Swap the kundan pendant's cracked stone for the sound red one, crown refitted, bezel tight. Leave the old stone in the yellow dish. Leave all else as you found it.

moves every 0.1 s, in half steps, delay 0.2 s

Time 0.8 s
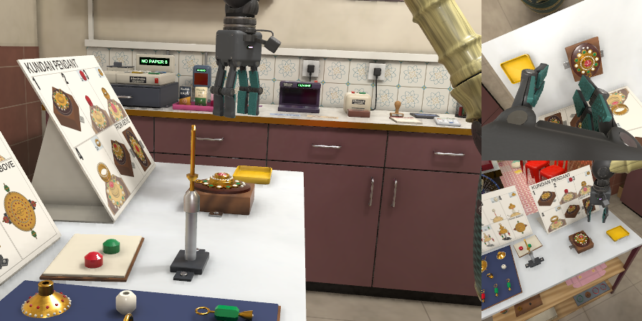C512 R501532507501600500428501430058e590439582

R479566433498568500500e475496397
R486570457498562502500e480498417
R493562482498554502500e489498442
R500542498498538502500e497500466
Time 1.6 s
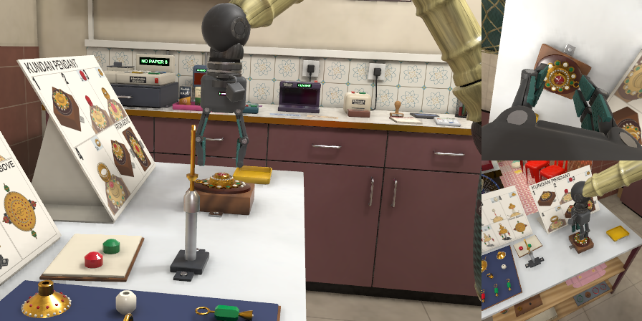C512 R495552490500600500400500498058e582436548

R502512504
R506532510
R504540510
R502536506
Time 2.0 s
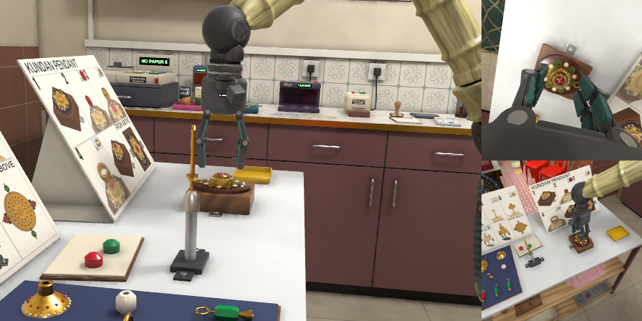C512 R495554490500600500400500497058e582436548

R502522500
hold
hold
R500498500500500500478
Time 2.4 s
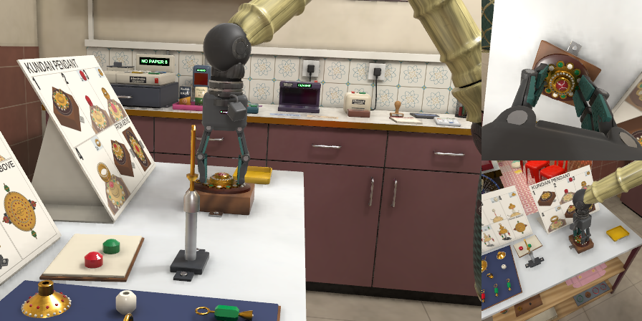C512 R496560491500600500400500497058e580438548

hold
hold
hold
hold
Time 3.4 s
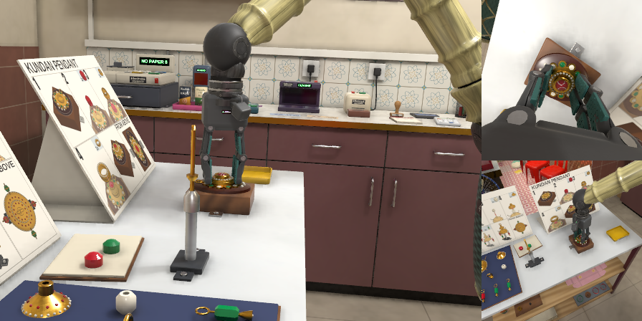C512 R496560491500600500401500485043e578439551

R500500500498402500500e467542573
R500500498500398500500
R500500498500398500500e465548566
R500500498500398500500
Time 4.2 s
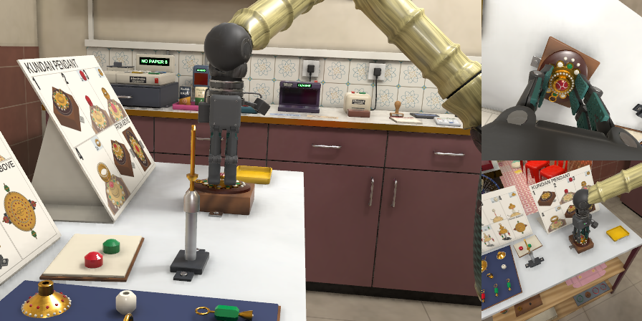C512 R496560491500600500513500401043e566456577

R500500498500396500500e476550537
R500500498500396500500
R500500498500396500500e477548531
R500500498500398500500
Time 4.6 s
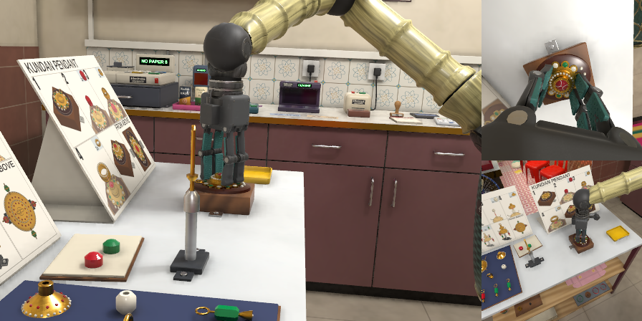C512 R496560491500600500580500440043e560466586

R500500498500398500500e481544525
R500500498500398502500
R500500500500398502500e483542521
R500500500500398500500
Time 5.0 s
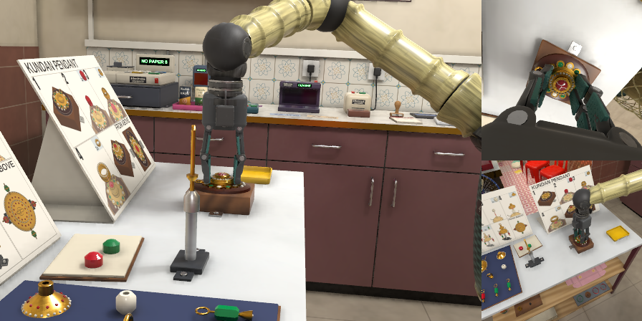C512 R496560491500600500599500515043e556476592

R500500500500396500500e485540519
R500500498500396500500
R500500498500398500500e489536515
R500500500500398500500
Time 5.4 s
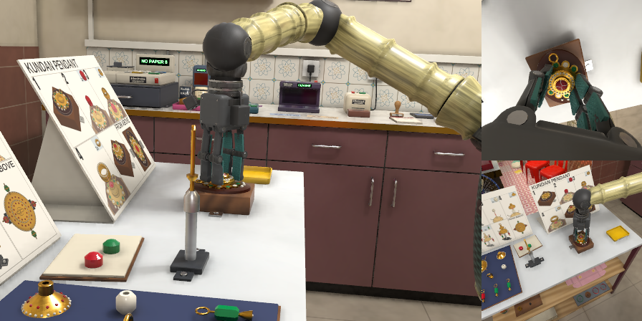C512 R496560491500600501559499581043e552485596

R500500500500404500500e491534514
R500500500500440500500
hold
hold
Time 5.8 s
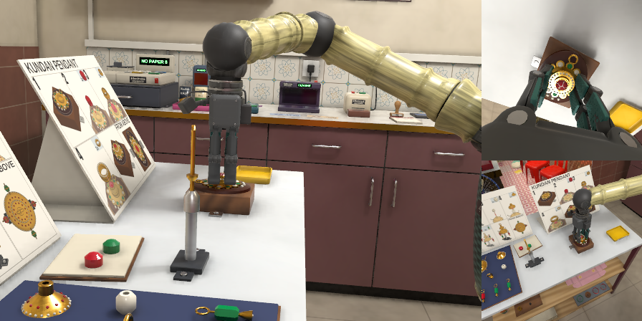C512 R496560491500600500490500599043e549492598

hold
R500500500500500500510
R500500500500500500509
hold
hold
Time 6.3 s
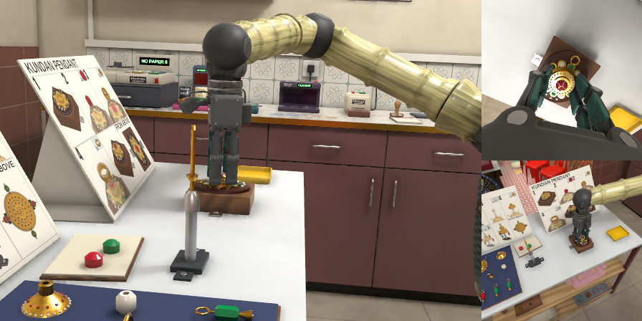C512 R496560491500600500487500599044e549493598

R502498498500524500500
R502498498500566500500e508480496
R500498498500596500500
R500500500498604500500e512468491
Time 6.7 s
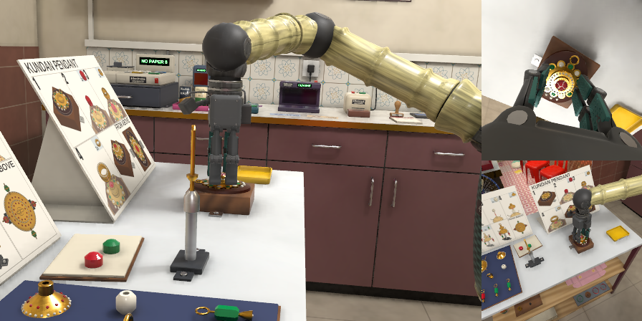C512 R496560491500600500494500600052e549492598

R500498500498602500500
R502500500500602500500e513464487
R500500498500604500500
R500500498500604500500e515462483
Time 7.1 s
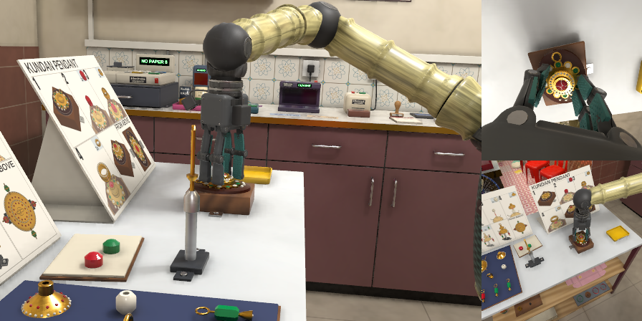C512 R496560491500600500557500582052e552485596

R500498500500606500500
R500498500500604498500e517460479
R500498498500604500500
R500500500498604500500e519458477
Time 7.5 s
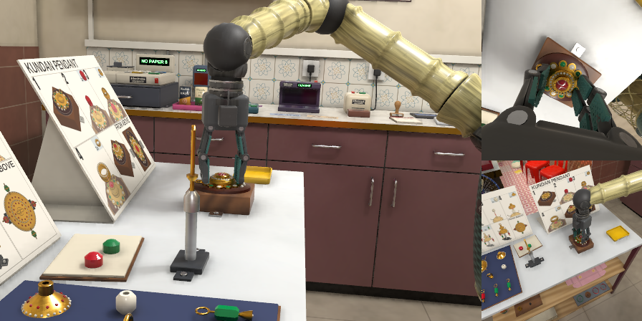C512 R496560491500600500600500506052e555476592

R502498500498604500500
R502498500500604500500e521456469
R500498498500602500500
R500498498500604500500e524454461
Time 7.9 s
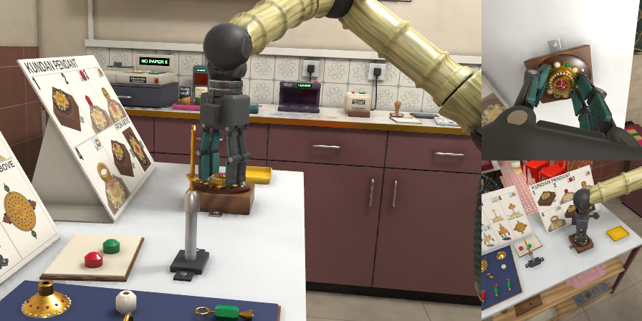C512 R496560491500600500573500432052e560466586

R500498500500604500500
R500500500500602500500e528454453
R500498500500604500500
R500498500498604500500e530456447
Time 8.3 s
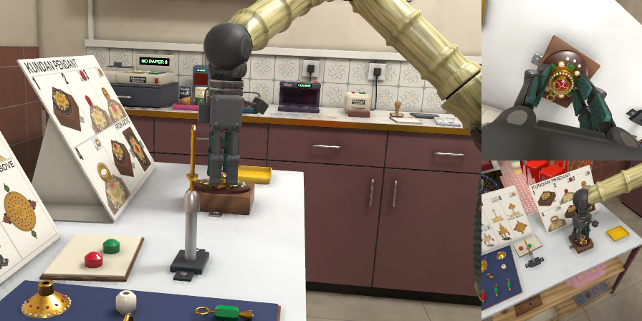C512 R496560491500600500503500400052e565456577

R502498498498602500500
R502500500500602500500e531458435
R500500498500604500500
R500500498500604500500e531464427
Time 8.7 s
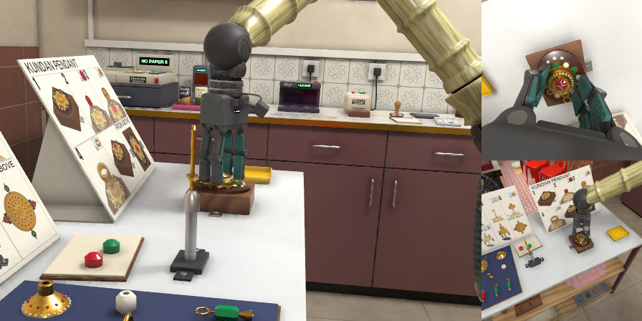C512 R496560491500600500437500422052e572446565

R500498500500580500500
R500498502500536500500
R500500500500508500500
hold
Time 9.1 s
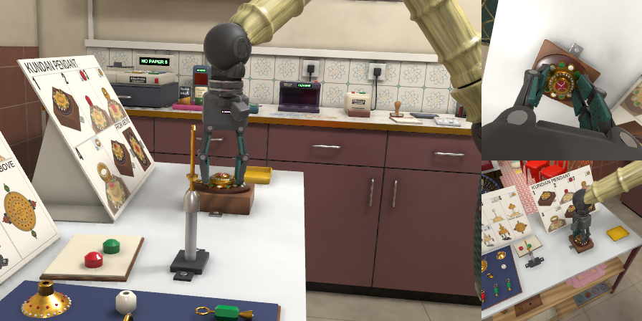C512 R496560491500600500401500488052e578439551

R500500500500498500484
hold
hold
hold
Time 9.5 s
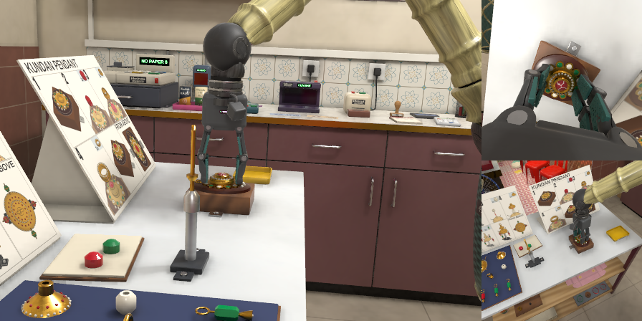C512 R496560491500600500400500497049e579438550

R500500500500476500500
R500500500500434500500e478522549
R500500500500406500490e469534571
R500500500500398500500
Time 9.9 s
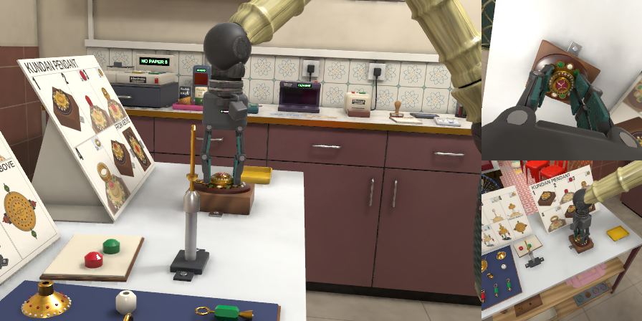C512 R496560491500600500401500490043e578439551

R500500500500396500500e465546574
R500500498500394500500
R500500498500394500500e467550564
R500500498500396500500
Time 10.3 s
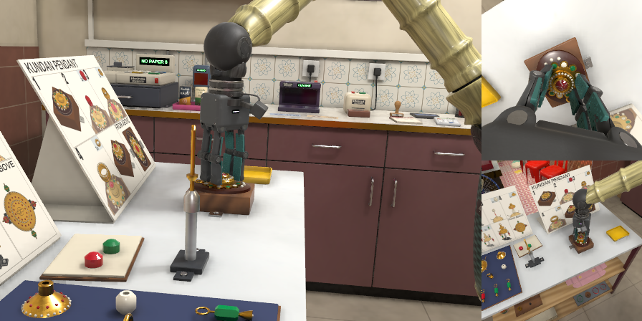C512 R496560491500600501435500424043e571447566

R500500498500396498500e468552553
R500500498500396500500
R500500498500398500500e474550541
R500500498500396500500
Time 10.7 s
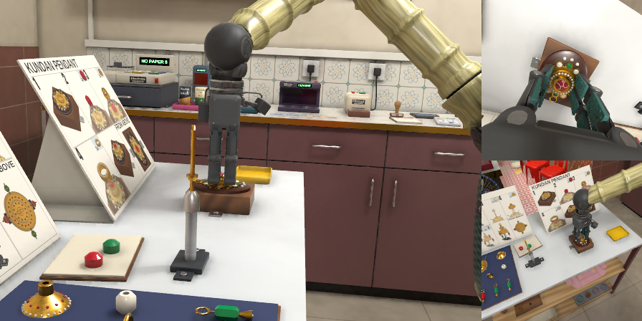C512 R496560491500600500510500401043e565458579

R500500498500394500500e476550535
R500500498500396500500
R500500498500396500500e479546527
R500500498500398502500
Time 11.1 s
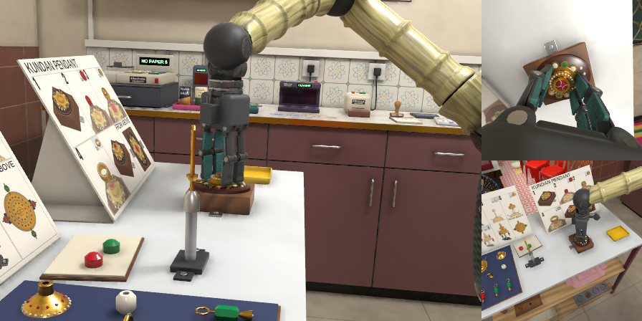C512 R496560491500600500579500438043e559468587

R500500498500398500500e481544523
R500500498500396500500
R500500498500396502500e483542521
R500500498500396500500
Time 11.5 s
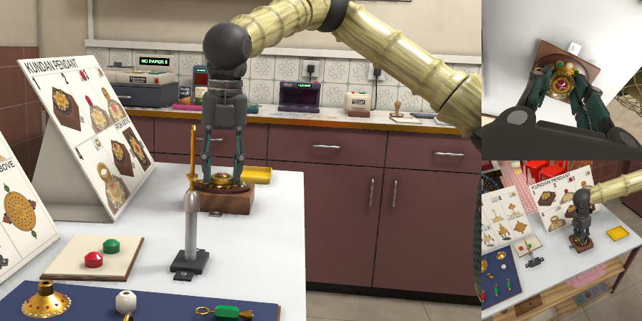C512 R496560491500600501599500513043e555478593

R500500498498396500500e485542517
R500500498498396500500
R500500498500396500500e489536515
R500500498500396500500
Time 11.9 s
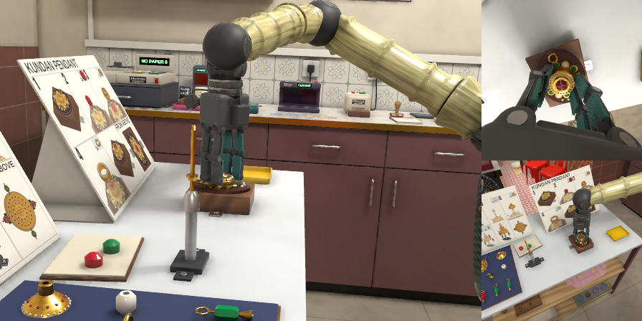C512 R496560491500600500560500580043e551487596

R500500498500420500500e490528508
R500500498500462500500
hold
hold
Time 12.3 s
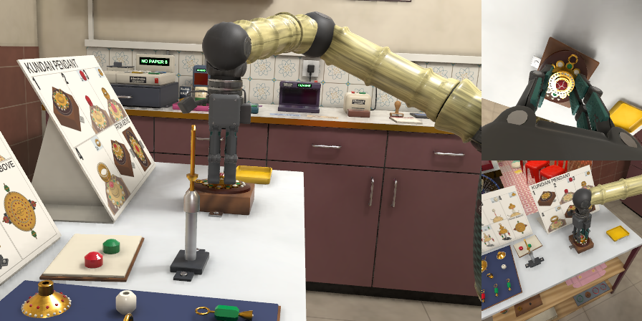C512 R496560491500600500491500600043e549493598

R500500500500500500510
R500500500500500500509
hold
hold
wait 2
